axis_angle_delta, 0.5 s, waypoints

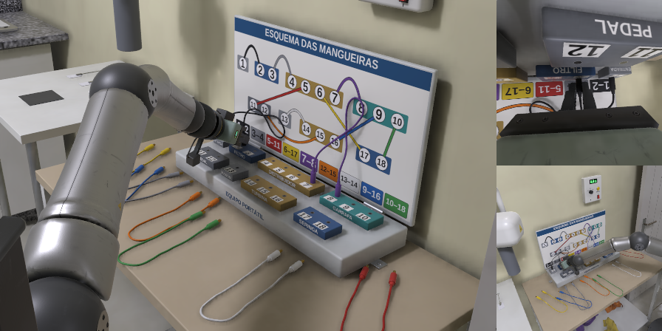R 876 -146 84, 70 -48 -52, 56 83 0, 11. Base. Camera -427 -232 639, 90 5 -43, 6 -100 1

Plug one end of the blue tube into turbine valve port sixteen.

position: -0.1 0.1 0.1; rotation: 0.57 0.82 -0.01 0.5; gripper: 2.4
base: 0.0 0.0 0.0
